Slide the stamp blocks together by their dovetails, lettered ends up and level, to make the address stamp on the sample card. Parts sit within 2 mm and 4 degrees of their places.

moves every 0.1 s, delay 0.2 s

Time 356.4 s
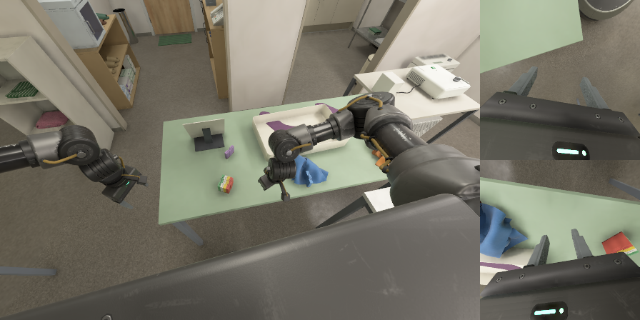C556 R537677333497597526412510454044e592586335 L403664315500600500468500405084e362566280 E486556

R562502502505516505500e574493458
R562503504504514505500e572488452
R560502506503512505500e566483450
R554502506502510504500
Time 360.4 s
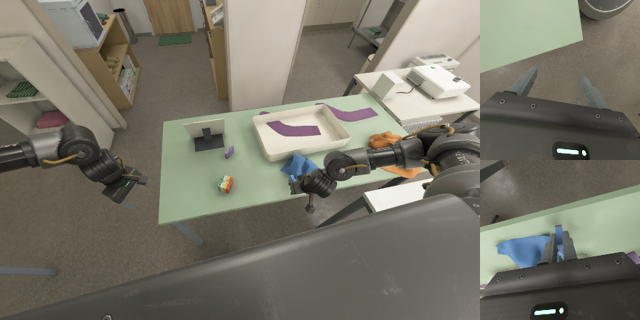C556 R555684331492593535402500479012e620590317 L403664315500600500468500405084e362566280 E486556

R444500506500493499500
R445501506500493499500
R452505506500493500500e453509517
R463510504500495500500e466508510
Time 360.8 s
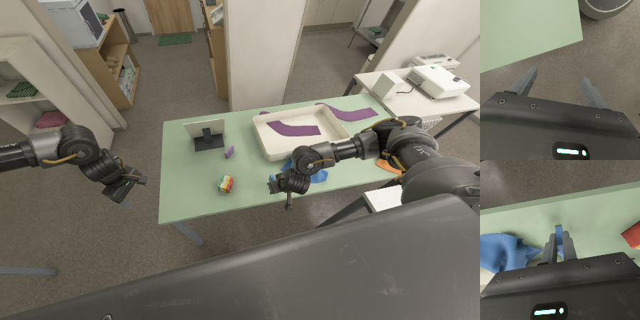C556 R534684333489593534405500470012e599596328 L403664315500600500468500405084e362566280 E486556

R479513502500497500500
R492514500
hold
R501504500
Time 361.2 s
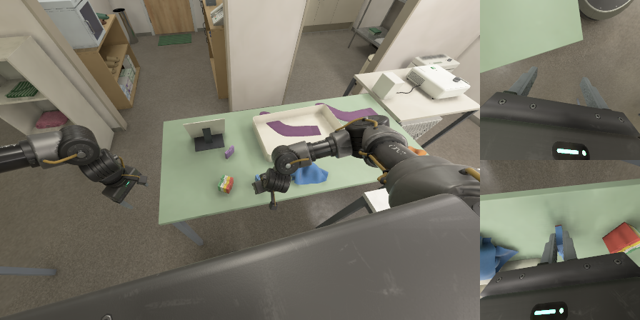C556 R524689335488593533406500466012e589599330 L403664315500600500468500405084e363566280 E486556

hold
hold
hold
R500500500500500500530
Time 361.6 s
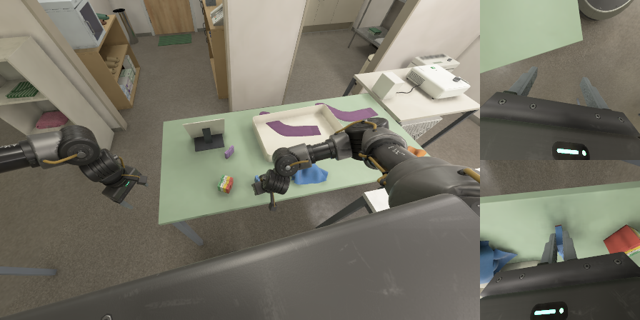C556 R524690335488593534406500466012e590600330 L403664315500600500468500405084e363566280 E486556

hold
hold
hold
hold
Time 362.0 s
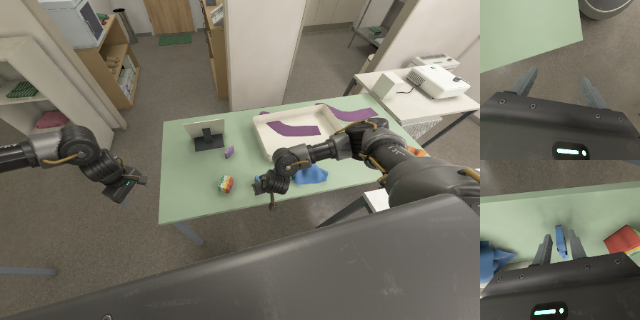C556 R524690335488593534406500466042e590600330 L403664315500600500468500405084e362566280 E486556

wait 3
R500497500499498499540
R499493500498496498540
R498486501496493496537
R498482502494490494500
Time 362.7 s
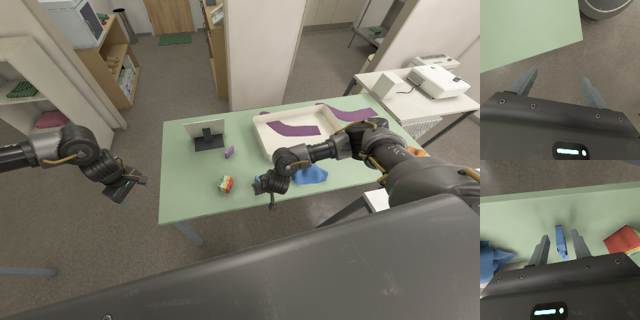C556 R524689335488594533407501464055e589599330 L403664315500600500468500405084e362566280 E486556

R497483504492487493500
R496486504491485492500
R496489505490485492500
R496492506490485493500
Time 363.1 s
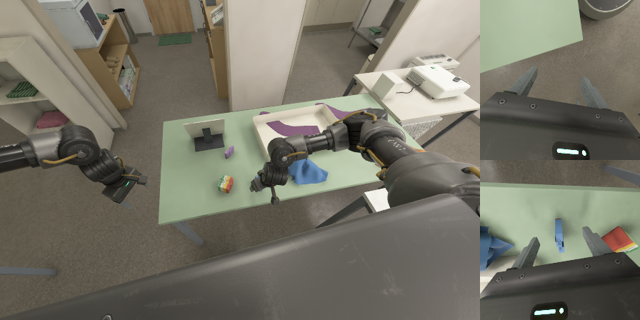C556 R523683336491597524413504451084e585592335 L403664315500600500468500405084e363566280 E486556

R496494506490485494500
R496494506491486495500
R496494505492488496500e486488507
R497496504493490497500e488490506
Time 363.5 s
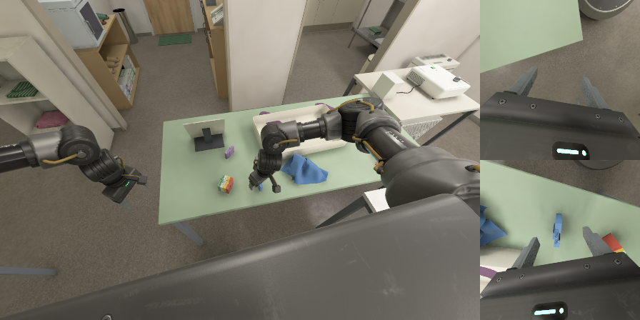C556 R521680338496599509425504434084e579588338 L403664315500600500468500405084e363566280 E486556

R498497503495492498500
R499498502497491498500
R500499501499475499500
R500500500500455499500
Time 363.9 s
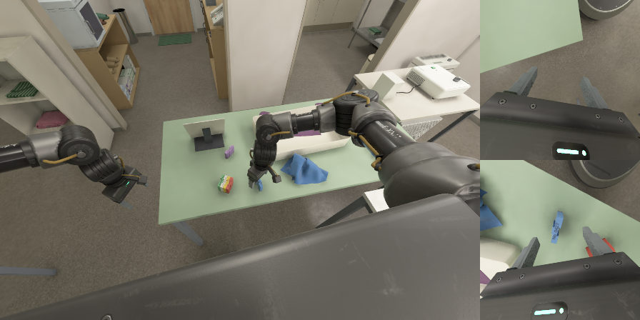C556 R520679339499600501434500425084e576584340 L403664315500600500468500405084e363566280 E486556

R500500500500443500500
R500500500500441500500e495488504
R500500500500448500500
R500499500500460500500
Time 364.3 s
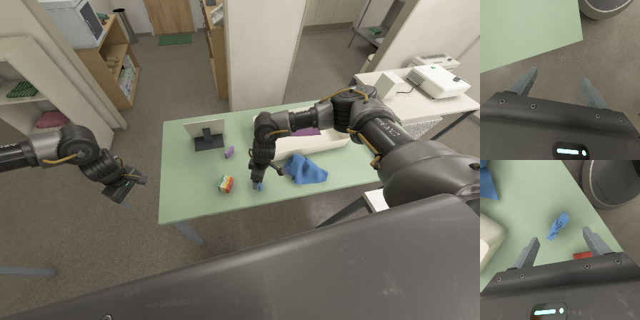C556 R520679339500600500487500401084e574581341 L403664315500600500468500405084e362566280 E486556

R500500500500477500500
R500500500500491500500
hold
hold
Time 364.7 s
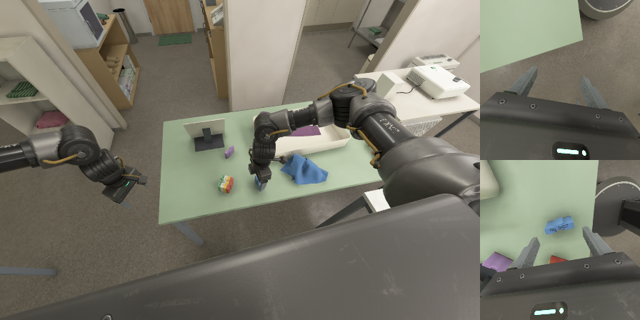C556 R520679340500600500533500406084e573579342 L403664315500600500468500405084e363566280 E486556

R500506500500500500500
R500513500500499500500
R501521500
R501525500
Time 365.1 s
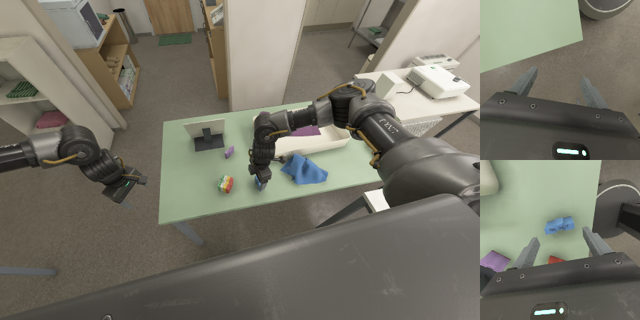C556 R520681340500600500534500406084e572581342 L403664315500600500468500405084e363566280 E486556

R500523499
R500516499
R500508500
hold
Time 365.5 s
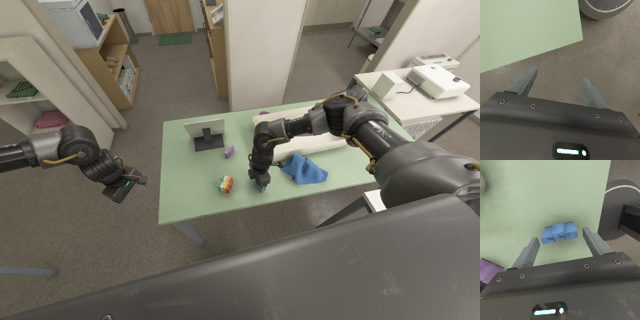C556 R520689339500600500535500406084e571586340 L403664315500600500468500405084e362566280 E486556

R500500500
R500500499500500500460
R500500500500500500460
R500500500500500500460
R500500500500500500460
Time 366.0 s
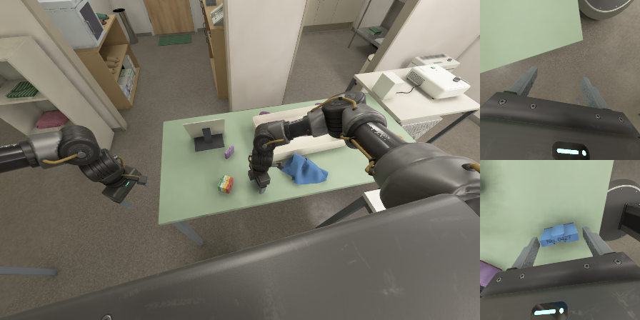C556 R520690339500600500535500406077e571587340 L403664315500600500468500405084e362566280 E486556

R500500500500500500490
R500500499500500500490
R500500499500500500490
hold
R500500500
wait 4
R500492500e500492503
R499482500500502500500e501486505
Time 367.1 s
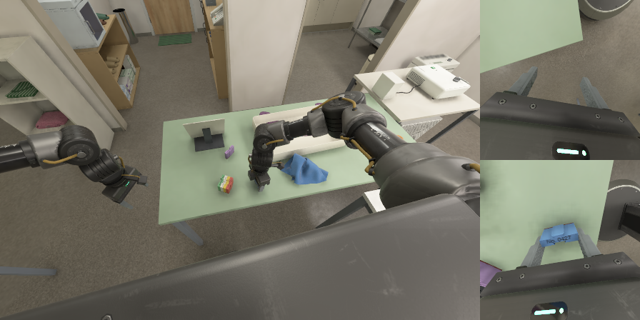C556 R520690339500600500535500406061e571587340 L403664315500600500468500405084e363566280 E486556

R494466501500507500500e500478507
R486457501500514500500e495475508
R471457502500518500500
R457464502500521500500
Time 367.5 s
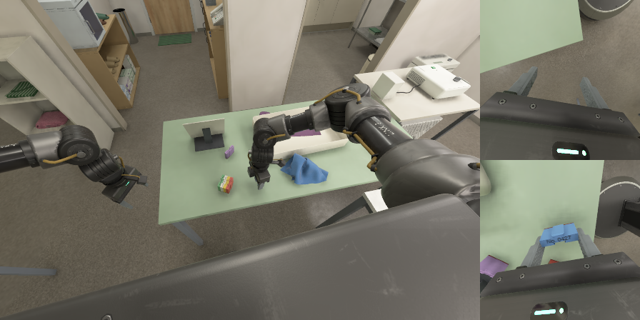C556 R518679340500600500526500403061e571580342 L403664315500600500468500405084e362566280 E486556

R445477503499521499500
R440488504499521499500e440489499
R437496504500521500500e436491495
R439500505501520500500
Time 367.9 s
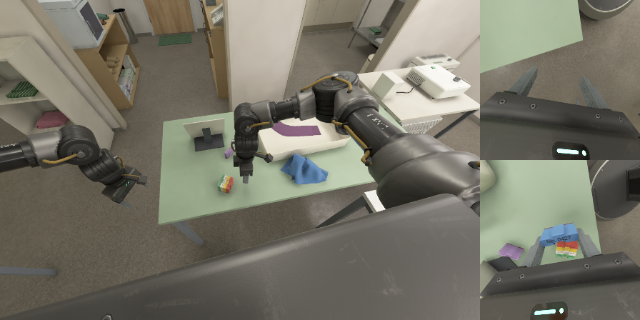C556 R499669341500600499499499400061e554575343 L403664315500600500468500405084e362566280 E486556

R447505503501518500500
R456508502501515500500
R471510501501511501500
R484510501500507501500
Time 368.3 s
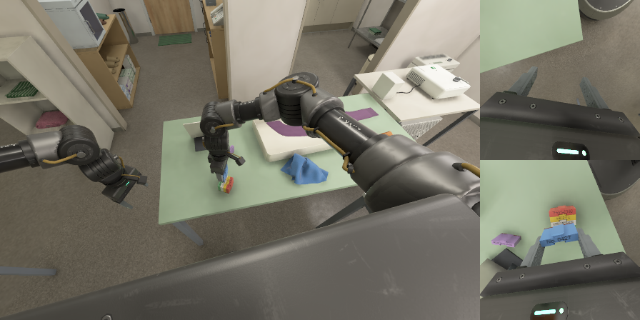C556 R478670342501600500474500403061e532576339 L403664315500600500468500405084e363566280 E486556

R494508501500504501500
hold
hold
hold
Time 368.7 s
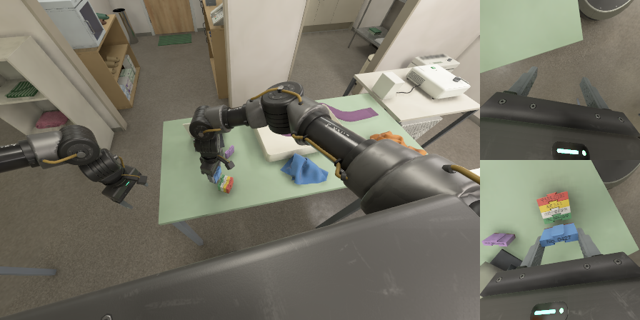C556 R474673343500600500467500405061e528579336 L403664315500600500468500405084e362566280 E486556

hold
R501504500
R502509500
R502511500
R501509499
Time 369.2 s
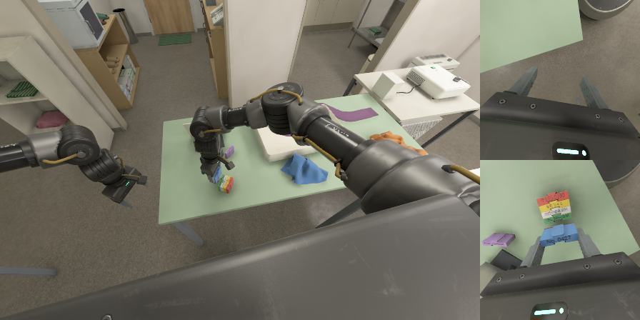C556 R474675343500600500467500405061e528580336 L403664315500600500468500405084e363566280 E486556

R500507499
R500506499
R501504500
R502502500
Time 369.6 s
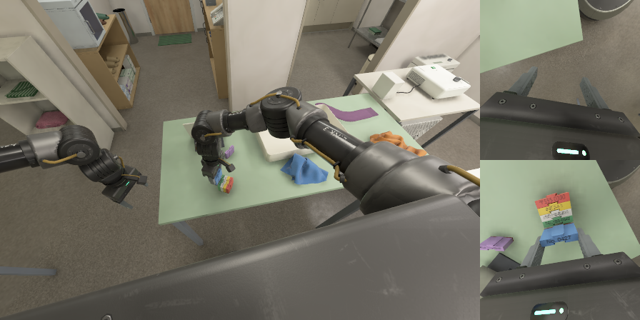C556 R474678343500600500468500405061e528582335 L403664315500600500468500405084e363566280 E486556

R502502500
R501502499
R500503499
R500504500
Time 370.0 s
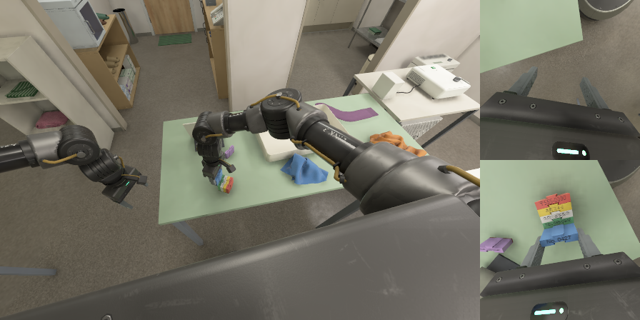C556 R475679342500600500468500405061e528582335 L403664315500600500468500405084e362566280 E486556

R500503500
hold
hold
R500505500
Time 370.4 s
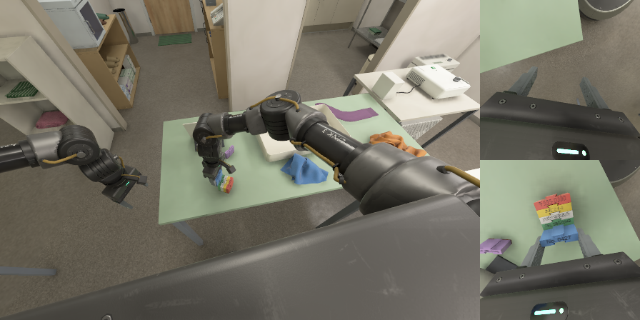C556 R474680342500600500468500405061e528583335 L403664315500600500468500405084e363566280 E486556

R500511500
R500516500
R500517500
R500516500
R501514500
